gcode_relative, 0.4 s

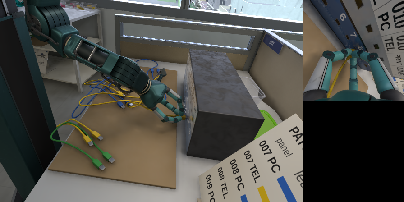R 482 -38 58, 82 -3 -58, 25 -88 40, 5, tips 0 -15 151, 2 1 148, -13 7 151. Base. Camera 394 -535 442, -2 82 -57, 100 7 7

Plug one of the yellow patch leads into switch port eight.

G91 G1 X1.8 Y0.0 Z-0.7 A0.0 B0.0 C0.0 S30.1
M100 (thumb) 0.0 11.8 -10.2
M100 (index) -13.1 -7.4 -13.1
M100 (middle) 12.7 -6.6 -16.1
